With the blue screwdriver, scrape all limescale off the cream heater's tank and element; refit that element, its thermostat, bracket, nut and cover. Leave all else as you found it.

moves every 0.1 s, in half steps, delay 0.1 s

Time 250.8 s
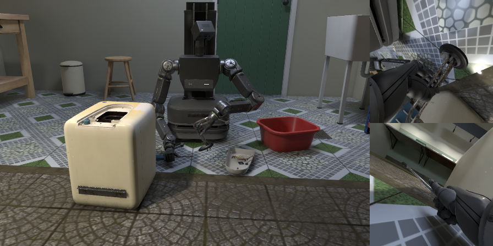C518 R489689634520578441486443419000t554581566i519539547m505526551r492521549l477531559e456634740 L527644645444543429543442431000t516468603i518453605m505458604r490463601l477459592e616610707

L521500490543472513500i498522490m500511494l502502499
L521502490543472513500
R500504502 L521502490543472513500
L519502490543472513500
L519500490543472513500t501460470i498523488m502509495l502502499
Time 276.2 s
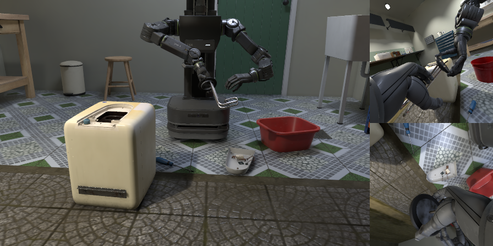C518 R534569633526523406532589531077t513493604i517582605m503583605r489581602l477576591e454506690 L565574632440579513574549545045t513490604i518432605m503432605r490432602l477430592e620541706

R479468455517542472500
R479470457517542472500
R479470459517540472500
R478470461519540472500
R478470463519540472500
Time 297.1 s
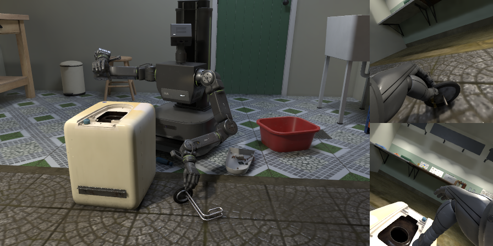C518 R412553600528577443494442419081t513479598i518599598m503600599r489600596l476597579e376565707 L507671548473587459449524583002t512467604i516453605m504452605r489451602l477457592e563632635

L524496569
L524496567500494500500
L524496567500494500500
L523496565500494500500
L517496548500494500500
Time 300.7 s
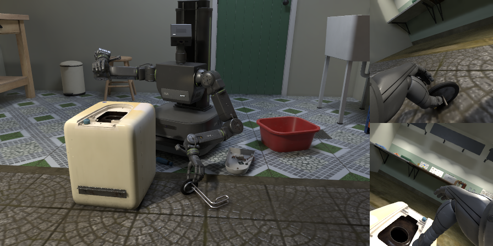C518 R412553600528577443494442419081t513479598i518599598m503600599r489600596l476597579e376565707 L513671566476587457444524580040t513487604i517434605m503434605r489434602l477433592e573634647

L500490500
L500470500500502500500
L502456498500506498500e508494499
L505452494500514498500e516490500
L509458489500524496500
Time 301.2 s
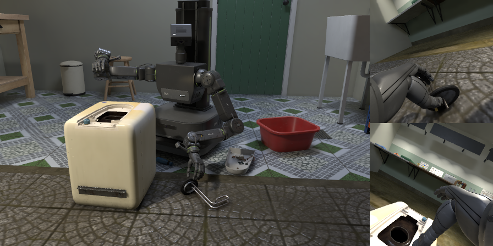C518 R412553600528577443494442419081t513479598i518599598m503600599r489600596l476597579e376565707 L513667566475587458446524581041t513487604i517434605m503434605r489434602l477432592e574634646

L512466483501534492500
L514474480501540490500
L515480478501546490500
L517484478501548490500
L517486478501548490500
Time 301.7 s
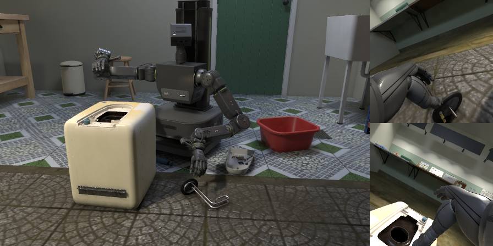C518 R412553600528577443494442419081t513479598i518599598m503600599r489600596l476597579e376565707 L515662562471589465468525591041t513487604i517434605m503434605r489434602l477432592e582628644

L517488478501548490500
L515490476501548490500
L517494476501548490500
L517498476503548490500
L517500478503548490500
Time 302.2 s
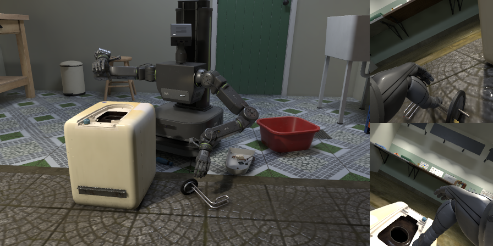C518 R412553600528577443494442419081t513479598i518599598m503600599r489600596l476597579e376565707 L518660558468592476500526597041t513487604i517434605m503434605r489434602l477432592e591615637

L517500478503548490500
L515502476501548490500
L515504476501548490500
L517506476501548490500
L517506478503548492500
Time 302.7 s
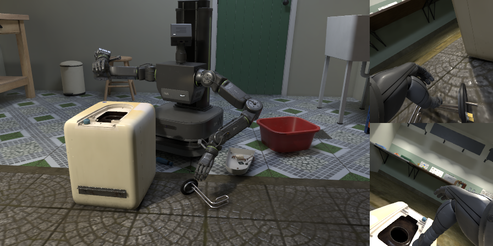C518 R412553600528577443494442419081t513479598i518599598m503600599r489600596l476597579e376565707 L520662555469594488534523591041t513487604i517434605m503434605r489434602l477432592e595603629

L521506476501546490500
L521504472501544490500
L519504472499542490500
L513504475501546492500
L508504479501548492500
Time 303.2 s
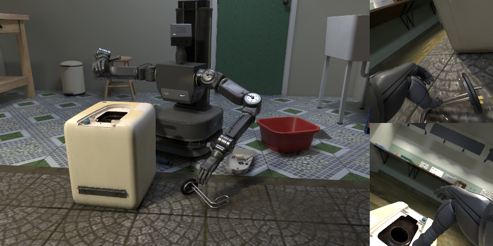C518 R412553600528577443494442419081t513479598i518599598m503600599r489600596l476597579e376565707 L525664550474596498560518578041t513487604i517434605m503434605r489434602l477432592e592593621

L508506479501550494500
L508506483501546494500
L505504489500534496500
hold
hold
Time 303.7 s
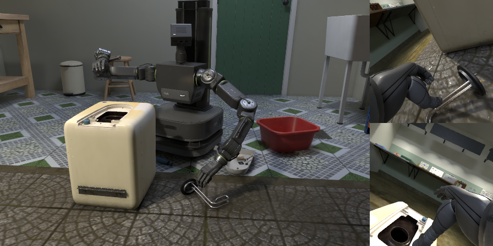C518 R412553600528577443494442419081t513479598i518599598m503600599r489600596l476597579e376565707 L526665546479597506581514557041t513487604i517434605m503434605r489434602l477432592e585599618

hold
hold
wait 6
L504534504496496504500e495514506
L505568507491494507500e486536513
L505586509491494507500
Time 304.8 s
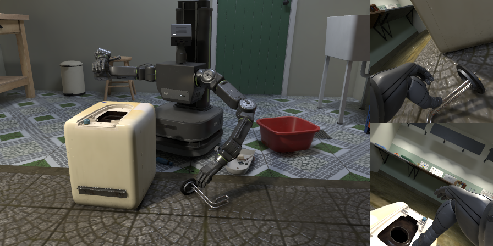C518 R412553600528577443494442419081t513479598i518599598m503600599r489600596l476597579e376565707 L526666546479598506582514556041t513487604i517434605m503434605r489434602l477432592e584600617

L505582507
L504568504496498502500
L502558504
L500540502
hold
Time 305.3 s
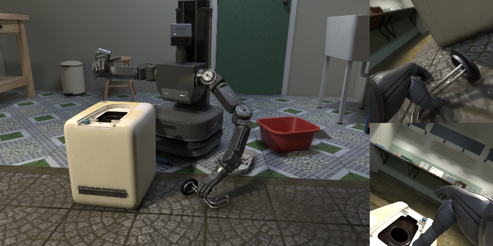C518 R412553600528577443494442419081t513479598i518599598m503600599r489600596l476597579e376565707 L527681547476597502580519557041t513487604i517434605m503434605r489434602l477432592e579609619

hold
hold
hold
hold
Lt500495500i501505500m500505500r500505500l500505500
hold
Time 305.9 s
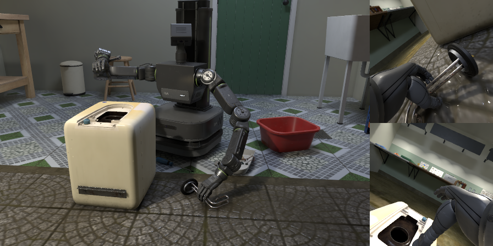C518 R412553600528577443494442419081t513479598i518599598m503600599r489600596l476597579e376565707 L527684547476597502580519557040t513487604i517434605m503434605r489434602l477432592e577611620

Lt500495500i500505500m500505500r500505500l500505500
Lt500496500i500505500m500505500r500505500l500505500
Lt500496500i500505500m500505500r500505500l500505500
Lt500496500i500505500m500505500r500505500l500505500
Lt500496500i500505500m500505500r500506500l500505500
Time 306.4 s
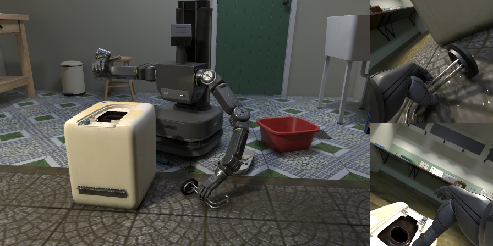C518 R412553600528577443494442419081t513479598i518599598m503600599r489600596l476597579e376565707 L527684547476597502580519557025t513480605i518442605m503443605r489442602l477441592e577611619

Lt500496500i500505500m500505500r500506500l500505500
Lt500495500i500505500m500505500r500506500l500505500
Lt500495500i500505500m500505500r500506500l500505500
Lt500495500i500505500m500505500r500506500l500505500
Lt500495500i500505500m500505500r500506500l501500500
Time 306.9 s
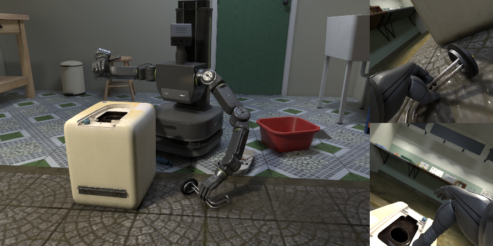C518 R412553600528577443494442419081t513479598i518599598m503600599r489600596l476597579e376565707 L527684547476597502580519557012t513474605i518450605m503450605r489451602l476448592e577611619

Lt500495500i500505500m500505500r500506500
Lt499500500i500506500m500505500
Lt500497499i500502499m500501499r500504499l500501500
Lt502480492i499509495m500504497
Lt505463481i498517491m500507496r501505498
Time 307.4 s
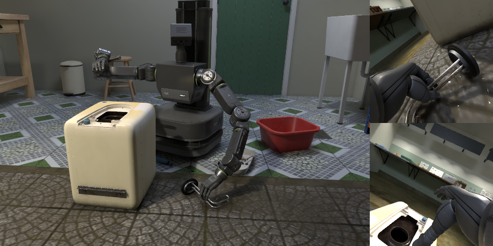C518 R412553600528577443494442419081t513479598i518599598m503600599r489600596l476597579e376565707 L527684547476597502580519557007t513474605i518454606m503455605r489457602l477448592e577611619

Lt507456471i498522488m501511494r501506497l500503499
Lt506459472r502507497
Lt505460473i497522488
Ll501501500
hold
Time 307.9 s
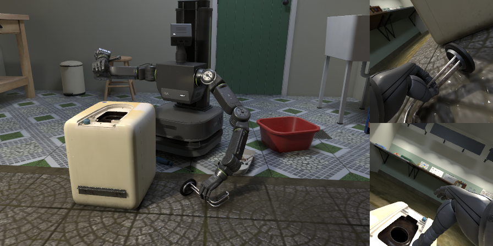C518 R412553600528577443494442419081t513479598i518599598m503600599r489600596l476597579e376565707 L527684547476597502580519557001t515469604i518455605m506456604r490459602l477450591e577611620

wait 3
L500496500
hold
hold
L500474498
L500450498
L502414498m498511494l501502500
L502388500
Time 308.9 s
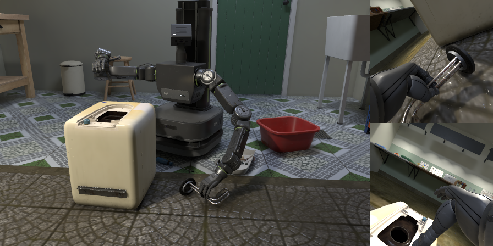C518 R412553600528577443494442419081t513479598i518599598m503600599r489600596l476597579e376565707 L527680547476597501580519557001t515469604i518455605m506456604r490460602l478451591e579609619

L502364502e563416497
L500360502e555416496
L500392502
Lt503461473m498511493r500503498l500502499
hold
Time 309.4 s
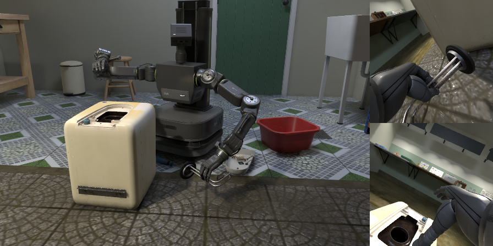C518 R412553600528577443494442419081t513479598i518599598m503600599r489600596l476597579e376565707 L527658547476597501580519557001t515469604i518455605m507456604r490460601l478451592e590595619

hold
Lm502506497r500502499l499500500
L500494500
hold
hold
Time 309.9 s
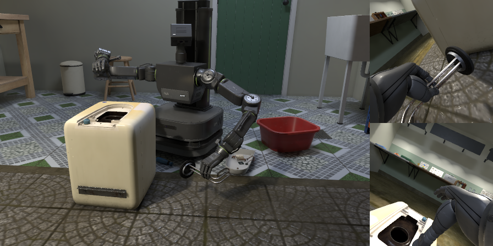C518 R412553600528577443494442419081t513479598i518599598m503600599r489600596l476597579e376565707 L527656547476597501580519557000t515469604i518455605m502457604r490459601l477453591e591593619

Lt503461474m501508496l501501500
hold
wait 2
R500494502 L500492502
R500488502e500490500 L500484502e500488500
R500476502e500478500 L500474500e500478500
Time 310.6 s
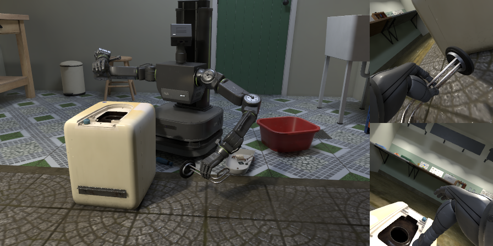C518 R412553600528577443494442419081t513479598i518599598m503600599r489600596l476597579e376565707 L527656547476597501580519557000t514469604i518455605m501457604r489460601l477453591e591593619

R500466502e500466500 L500462500t502461474m503507497r501502500l500501500e498466500
R500454502e500456500 L500452500e498456500
R500444502e500448498 L500440502e500446500
R500434502e500440496 L500430502r500503499l501503499e502440500
R500430502e500438496 L500426500e502436500
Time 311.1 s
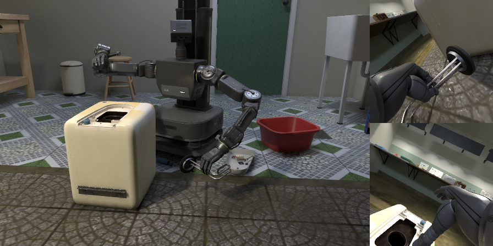C518 R412546600528577443494442419081t513479598i518599598m503600599r489600596l476597579e376559707 L527650547476597501580519557001t514469604i518455605m504456604r490459602l477452592e591587619

R500432502e500438498 L500430500e500438500
R500434502e500438498 L500432500502500502500e500438500
R500440502e500442500 L502438500e500442500
R500444502e500446498 L500440500e500446500
R500446502e500450498 L500444500e500448500
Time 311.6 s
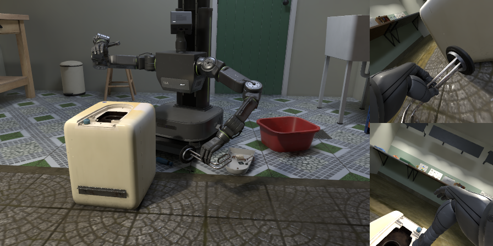C518 R412533600528577443494442419081t513479598i518599598m503600599r489600596l476597579e376547707 L527637547476597502580519557001t514469604i518455605m504456604r489459602l477453591e591575619

R500450502e500452498 L500446502e500452500
R500450502e500452498 L500446502e500452500
R500452502e500452500 L500448500e498452500
R500450502e500450500 L500446500e498450500
R500448502e500450500 L500446500t501461475r501503499l502503499e498450500
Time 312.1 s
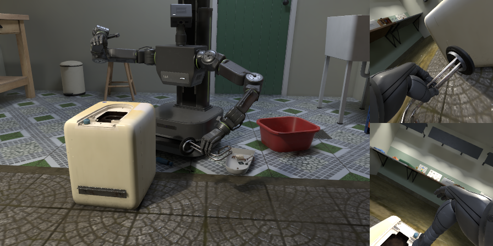C518 R412524600528577443494442419081t513479598i518599598m503600599r489600596l476597579e376537707 L527627547475597502580519557001t514469604i518455605m504456604r489459602l477453591e591565619

R500446502e500450498 L500444502e500450500
R500448502e500452498 L500446502e500452500
R500452502e500454498 L500448502e500454500
R500450502e500454498 L500448500e500454500
R500456502e500456500 L500452500e498456500
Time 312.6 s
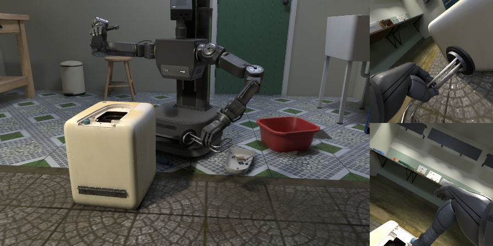C518 R412514600528577443494442419081t513479598i518599598m503600599r489600596l476597579e376527707 L527618547475597502580519557001t514469604i518455605m504456604r490459602l478453591e591555619

R500454502e500454500 L500450500e498454500
R500452502e500454500 L500450502e498454500
R500450502e500452500 L500448502e498452500
R500446504e500450498 L500444502e500450500
R500448504e500452498 L500444500e500450500
